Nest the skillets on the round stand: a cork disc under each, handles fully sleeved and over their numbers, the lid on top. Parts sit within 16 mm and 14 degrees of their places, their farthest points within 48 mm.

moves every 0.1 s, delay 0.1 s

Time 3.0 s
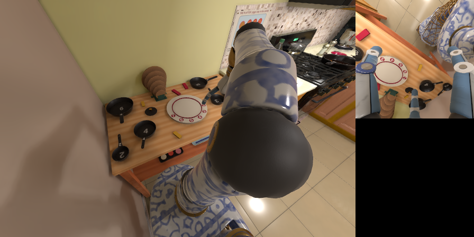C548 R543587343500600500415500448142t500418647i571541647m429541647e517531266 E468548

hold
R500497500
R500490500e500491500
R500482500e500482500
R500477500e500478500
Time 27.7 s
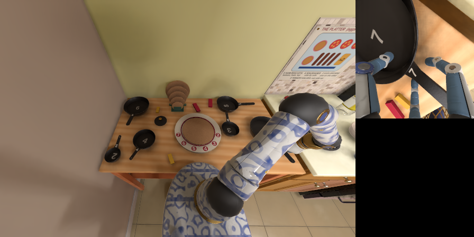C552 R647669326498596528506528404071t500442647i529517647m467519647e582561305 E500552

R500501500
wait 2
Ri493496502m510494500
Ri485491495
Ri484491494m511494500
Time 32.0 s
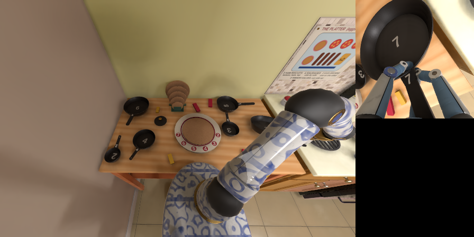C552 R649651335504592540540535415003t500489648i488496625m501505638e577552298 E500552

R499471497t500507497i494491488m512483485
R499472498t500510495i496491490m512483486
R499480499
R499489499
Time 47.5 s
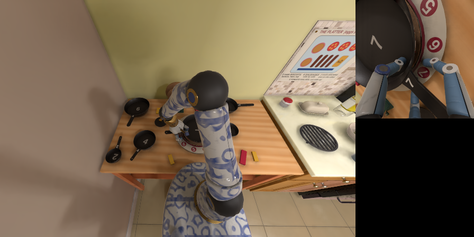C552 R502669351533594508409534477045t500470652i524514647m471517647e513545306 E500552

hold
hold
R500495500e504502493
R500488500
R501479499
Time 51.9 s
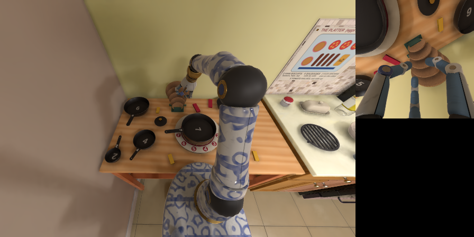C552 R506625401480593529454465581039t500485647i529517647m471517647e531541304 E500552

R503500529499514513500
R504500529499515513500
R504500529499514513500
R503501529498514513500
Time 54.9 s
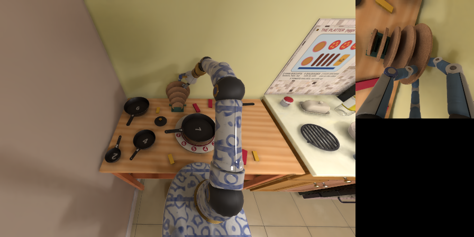C552 R505631432454580538520468592031t500500641i529519647m471519647e538563328 E500552

Ri500494500m500494500
Ri500492499m500492499
Ri500490499m500490499
Ri500489498m500489499
Ri500489498m500489499
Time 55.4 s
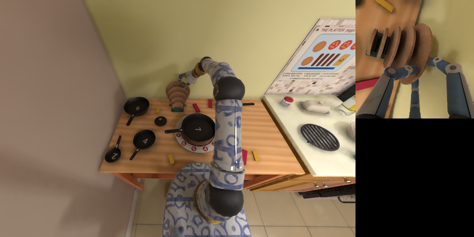C552 R505631432454580538520468592030t500499641i530518647m470518647e538563328 E500552

hold
hold
R500495499
R501490499500500501500
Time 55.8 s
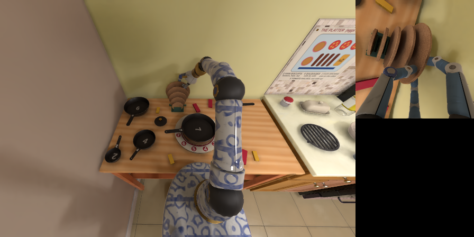C552 R505631432454580538520468592030t500498642i530516647m470516647e538563328 E500552

R505484499501500507500
R509481499501500513500
R511480499501500516500
R511480500501500518500
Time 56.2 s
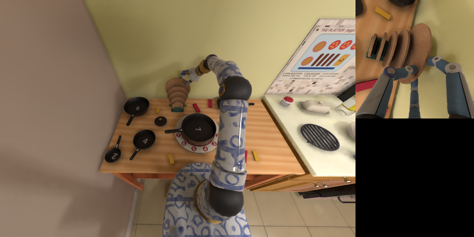C552 R507624431444573539525470592030t500498642i530516647m470516647e542562327 E500552

R511480500500499519500
R511481500500499519500
R510481499501500519500
R509480499501500520500
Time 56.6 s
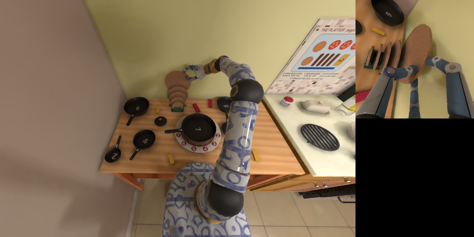C552 R512615431426555539532477592030t500497642i530515647m470516647e553565326 E500552

R508480499500500519500
R507481500500500519500
R505481500501500519500
R505482499500499518500
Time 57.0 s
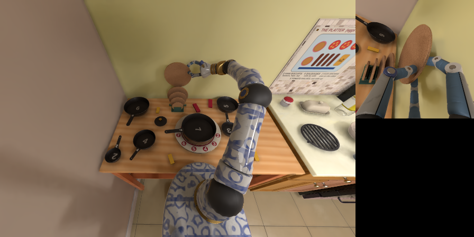C552 R514605431414532540537487592030t500498642i530515647m470516647e562568326 E500552

R507490492495499514500
R509500485490500509500
R511508477486501505500
R513513474483501502500
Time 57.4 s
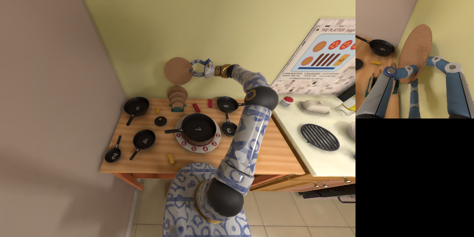C552 R518602427409520537539503592030t500497642i530515646m470516647e567570325 E500552

R514515472481500500500
R514515472481500499500
R513515472481501499500
R514515472481502499500
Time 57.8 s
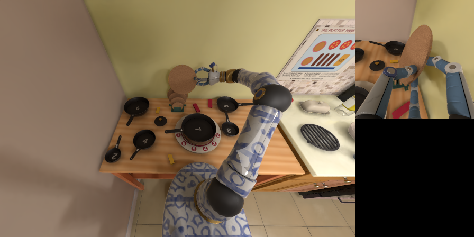C552 R524609414410529532540528587030t500497642i530515646m470516647e569564318 E500552

R514515472482502499500
R513515471482502499500
R513515471481502499500
R513515471481502498500
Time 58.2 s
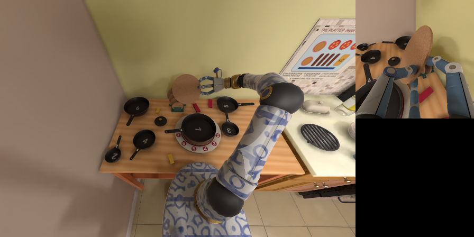C552 R530616402412538527544550574030t500497642i530515646m470516647e570558313 E500552

R513515472482503498500
R513514472482504498500
R513514472482504498500
R513514472482504497500
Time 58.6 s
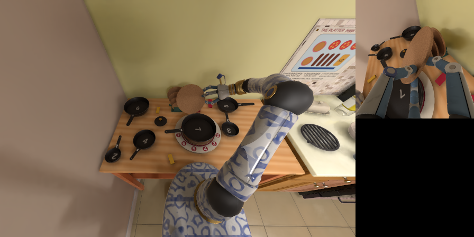C552 R536623389414547520549567555030t500497642i530515646m470515647e569554309 E500552

R513514471482504497500
R513514471482504497500
R513514471482505497500
R512514472482505497500
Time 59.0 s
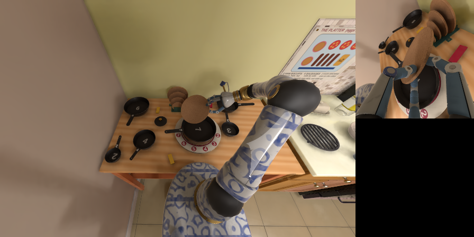C552 R542629376417555512555577532031t500497642i530515646m470515647e568551305 E500552

R512514471483505497500
R512513472483505496500
R510511477486504496500
R507508483490503497500
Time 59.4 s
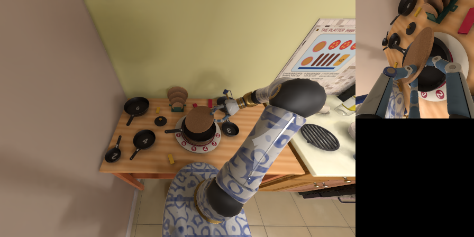C552 R547635364421561504561579507031t500497643i530515646m470515647e566549303 E500552

R505504491494502498500
R502501497
hold
R500500500
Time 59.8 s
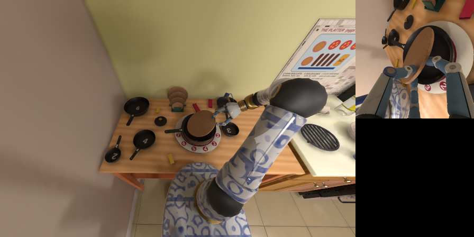C552 R549637360422563502563578499031t500497643i530515646m470515647e566548302 E500552

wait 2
R499506500
R499513501
R498522502499500500500
R498528502
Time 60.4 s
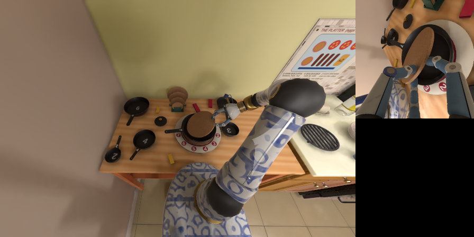C552 R548640360422563502563578500031t500497643i530515646m470515647e567549303 E500552

R498526501
R498521500500500500500
R498515500
R499511500
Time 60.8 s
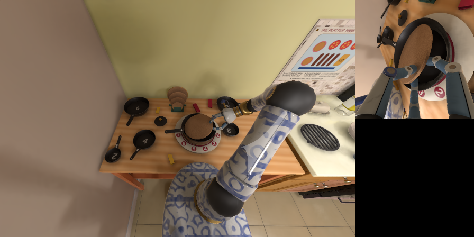C552 R547651361422563501563578499030t500497642i530515646m470515647e570554308 E500552

R499505500
Ri499502500m501502499
Ri499504501m501503499
Ri499504500m501503498
